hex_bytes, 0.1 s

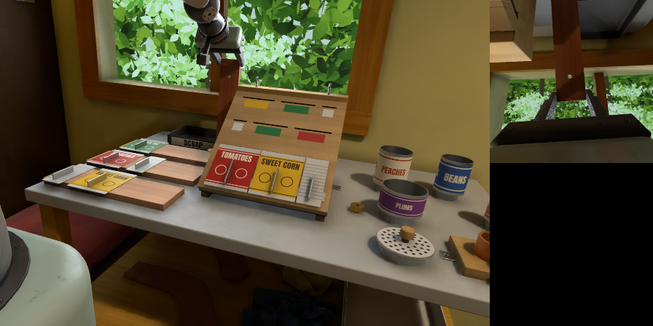R -38 55 959, 26 55 79, -96 4 29, 55. Base. Camera 326, 2 34 94, 100 -6 0

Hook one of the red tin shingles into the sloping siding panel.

7A97CB7D180C7ED807972800800800
